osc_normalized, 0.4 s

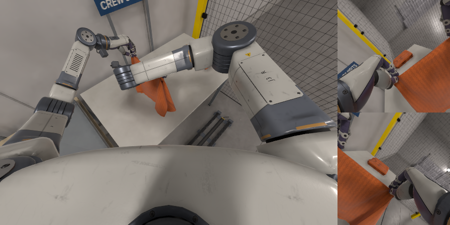R 543 51 1209, 34 -24 -91, 74 -52 42, 0, tips 15 40 125, 21 51 126, 5 51 125, -13 47 122, -28 49 109. L 696 201 1209, 25 -33 -91, -55 72 -42, 0, tips 15 -39 124, 22 -51 126, 8 -50 126, -13 -47 121, -28 -49 110. Base. Head 0 63. Camera 113 0 1628, 45 0 -89, 0 -100 0

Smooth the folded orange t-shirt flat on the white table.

[-0.001, 0.003, 0.126, -0.048, -0.056, 0.003, 1.00, 0.000, 0.000, 0.000, 0.000, 0.000, 0.000, 0.000, 0.000, 0.000, 0.000, 0.000, 0.000, 0.000, 0.000, 0.000, -0.003, 0.004, 0.125, -0.049, -0.048, 0.001, 1.00, 0.000, 0.000, 0.000, 0.000, 0.000, 0.000, 0.000, 0.000, 0.000, 0.000, 0.000, 0.000, 0.000, 0.000, 0.000, 0.000, 0.000, 0.000, 0.000, 0.000]
